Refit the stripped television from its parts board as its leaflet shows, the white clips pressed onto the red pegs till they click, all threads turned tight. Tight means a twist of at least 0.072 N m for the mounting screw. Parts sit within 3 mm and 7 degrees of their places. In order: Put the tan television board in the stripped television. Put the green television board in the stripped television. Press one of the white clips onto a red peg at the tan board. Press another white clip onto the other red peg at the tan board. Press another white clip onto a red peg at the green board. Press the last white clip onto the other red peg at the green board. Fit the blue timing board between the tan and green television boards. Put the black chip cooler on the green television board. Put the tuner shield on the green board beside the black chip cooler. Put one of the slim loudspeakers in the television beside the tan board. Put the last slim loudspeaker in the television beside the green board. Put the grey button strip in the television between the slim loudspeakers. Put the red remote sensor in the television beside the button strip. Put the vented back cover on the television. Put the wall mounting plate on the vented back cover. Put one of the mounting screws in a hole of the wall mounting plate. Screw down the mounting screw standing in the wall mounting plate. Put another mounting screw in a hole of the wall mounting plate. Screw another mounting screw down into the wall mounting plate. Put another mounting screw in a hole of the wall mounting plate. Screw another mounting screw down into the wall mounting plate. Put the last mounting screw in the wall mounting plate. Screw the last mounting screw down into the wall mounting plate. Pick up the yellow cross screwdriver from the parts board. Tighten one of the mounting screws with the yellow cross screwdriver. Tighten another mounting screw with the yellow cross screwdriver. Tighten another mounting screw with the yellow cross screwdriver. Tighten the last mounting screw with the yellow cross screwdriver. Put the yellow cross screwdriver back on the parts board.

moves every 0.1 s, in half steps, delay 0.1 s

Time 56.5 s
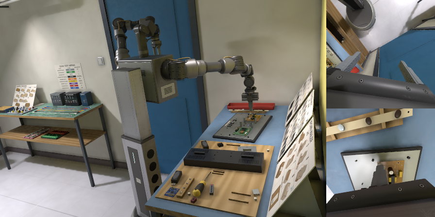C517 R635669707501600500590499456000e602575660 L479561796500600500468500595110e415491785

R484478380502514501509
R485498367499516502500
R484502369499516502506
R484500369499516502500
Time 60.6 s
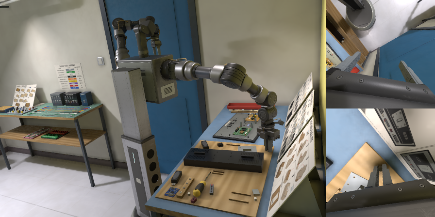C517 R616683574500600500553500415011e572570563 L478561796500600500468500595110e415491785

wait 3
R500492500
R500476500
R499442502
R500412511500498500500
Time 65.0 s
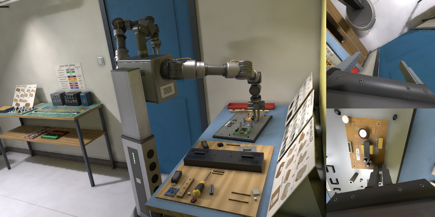C517 R634678677501600500595499470011e605580632 L478561796500600500468500595110e415491785

hold
hold
hold
R500508500
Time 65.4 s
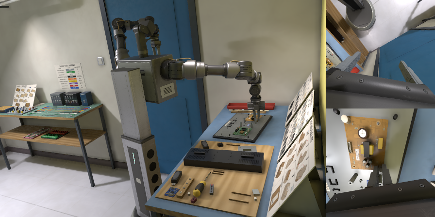C517 R634679677501600500596499470011e605580632 L478561796500600500468500595110e415491785

R500500500499500502510
R500498500499500502509
hold
hold
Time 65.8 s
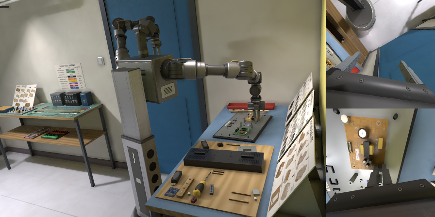C517 R635678677500600500596500471015e605580633 L479561796500600500468500595110e415491785

hold
R498500499
hold
hold
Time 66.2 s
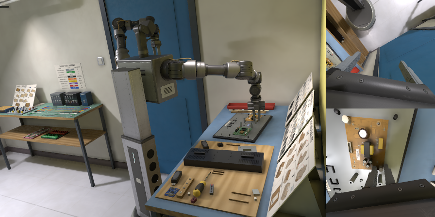C517 R634678677500600500596500471020e605580633 L478561796500600500468500595110e415491785

hold
R500462500e503472493
R500428500
R499416502
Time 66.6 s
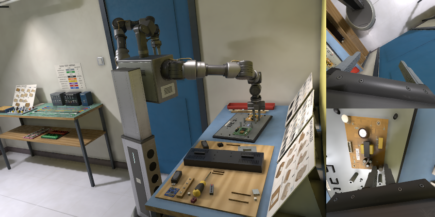C517 R634676677500600500596500471020e605578632 L479561796500600500468500595110e415491785

R498434499
R500460500
hold
hold
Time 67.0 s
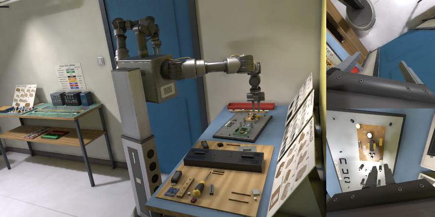C517 R634662677500600500596500471020e605571629 L478561796500600500468500595110e415491785

hold
B500500499
B500500493
B500500481
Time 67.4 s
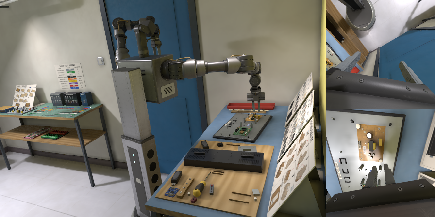C517 R634662677500600500596500470020e605571629 L479561796500600500468500595110e415491785

R501500498 B500500467
R502502494 B500500454
L506498496 B500500443
B500500434
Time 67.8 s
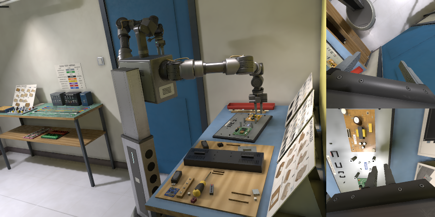C517 R634662661500600499593500463020e602571616 L489561794500600500476500597110e425491788

R499500497 B500500427
B500500423
R499498497 L498500499 B500500421
B500500423
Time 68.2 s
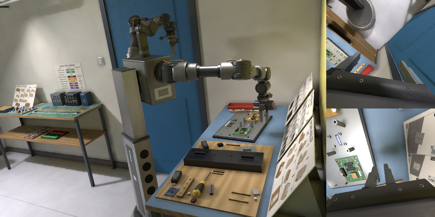C517 R629662624500600500583500444020e587571586 L514561783500600500496500600110e450491791

B500500426
B500500434
B500500442
R498500504 B500500454
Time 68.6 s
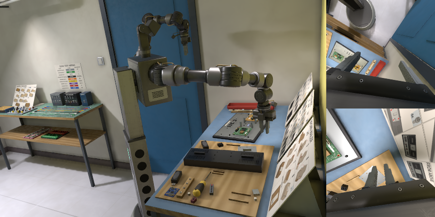C517 R617662590500600500571500429020e566571559 L535561769500600500516500599110e477491789

R500500504 B500500466
L498500504 B500500480
R502498505
L498502506
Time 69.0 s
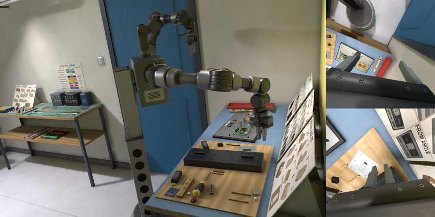C517 R605663570500600500561500421020e554571548 L547560757500600500528500596110e489491785

hold
hold
hold
hold
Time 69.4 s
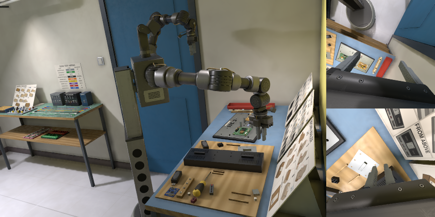C517 R605662571500600500561500421020e554571548 L547561758500600500528500596110e489491786

R494500484500518500500
R486500470500538500503
R479500452500560500500
R475500442500574500500
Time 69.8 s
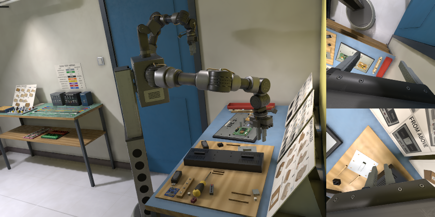C517 R604662568500600500551500414020e553571546 L547561758500600500528500596110e489491786

R472500432500582500500e466496462
R472500432500584500500e465492464
R473498434500584500500e465498465
R472500434500586500500e460502466
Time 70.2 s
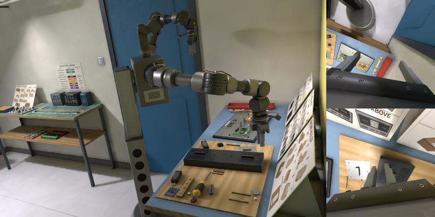C517 R599662555500600500497500400023e546571539 L547561758500600500528500596110e489491786

R472500434500586500500
R472500434500584500503
R472500434500584500500
R471500431500584500504
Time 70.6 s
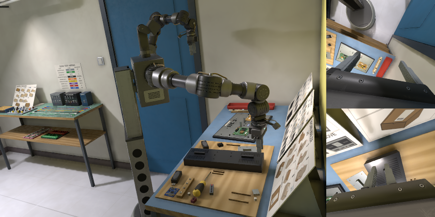C517 R594662543500600500446500416023e538571532 L547561758500600500528500596110e489491786

R472500432500584500500
R473498434499586502500
R472500434499584502500
R472500434498584499500
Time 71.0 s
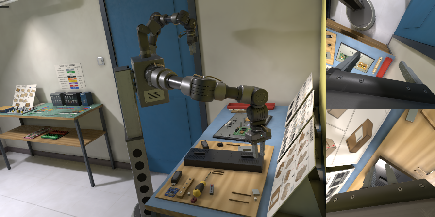C517 R588663529500600501408500462027e531572527 L547561758500600500528500596110e489491786

R472500434498586499503
R473498434500584500500
R472500432500584500500
R472500434500584500500
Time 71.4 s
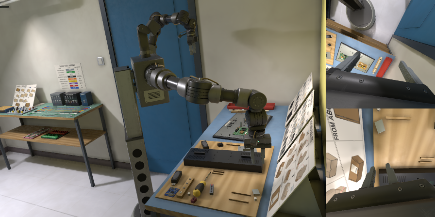C517 R581662513500600500404500529030e526573524 L547561758500600500528500596110e489491786

R473500434500584500500
R472498434500586500500
R472500432500586500503
R472500434500582500500e507504505
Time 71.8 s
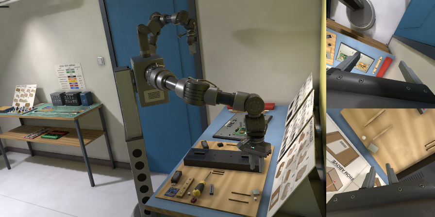C517 R576662501500600500433500574030e523574523 L547561758500600500528500596110e489491786

R472504434499582502500e521506513
R475510437499582502500e538514523
R479530448499570502500e557538539
R482548455498558499500e559560551
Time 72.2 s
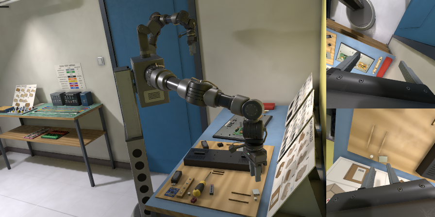C517 R570663486500600501494499600033e528576526 L547561758500600500528500596110e489491786

R489554469498534499500e539562541
R496550483498514499500
R500536496
R500518500
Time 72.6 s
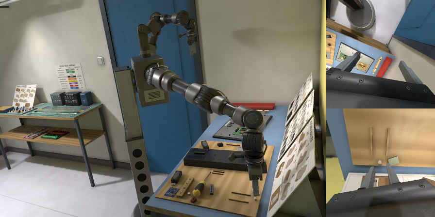C517 R567673479500600500522500598033e536587534 L547561758500600500528500596110e489491786

hold
R500500500500500500500
R500500500
hold
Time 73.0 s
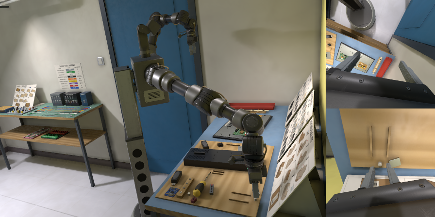C517 R567676479500600500522500598033e536589534 L547561758500600500528500596110e489491786

hold
hold
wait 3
R498498499
hold
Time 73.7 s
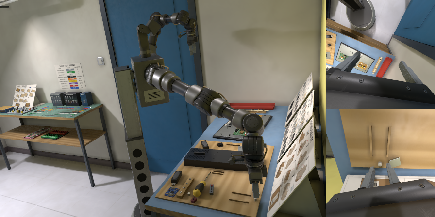C517 R567676479500600500522500598033e536589534 L547561758500600500528500596110e489491786

hold
hold
R498516499500500500489
R496530498500500500487
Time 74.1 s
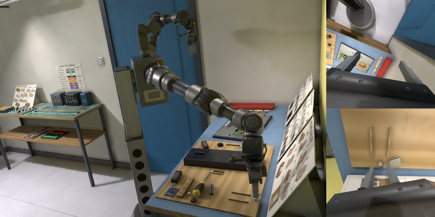C517 R567676479500600500522500598033e536589534 L547561758500600500528500596110e489491786

R496536498
R499528497
R500516500
hold
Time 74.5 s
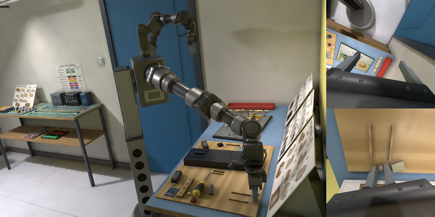C517 R566682479500600500522500598020e535593535 L547561758500600500528500596110e489491786

hold
R500498500500500500480
hold
hold
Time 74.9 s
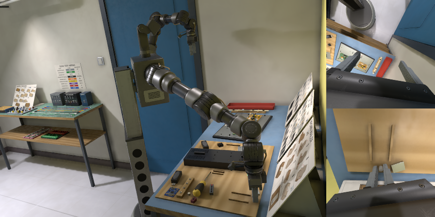C517 R566682479500600500522500598011e535594535 L547561758500600500528500596110e489491786

hold
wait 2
R500486500
R500466500
R501432503498500499500
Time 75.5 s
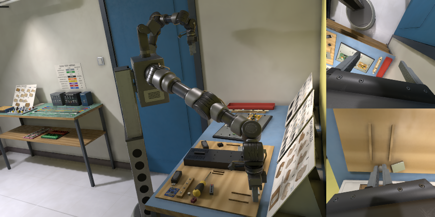C517 R566682479500600500522500598011e535593535 L547561758500600500528500596110e489491786

R500412515500498500500e474416459
R500424535501492503500e437410439
R504450552502486501500e422436439
R509470560500484500500
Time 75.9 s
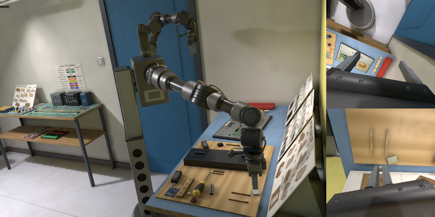C517 R567667482500600500520500598011e529579527 L547561758500600500528500596110e489491786

R512476568500482500500
R518488595502476501500
R523496620502472501500
R523498631503468499500
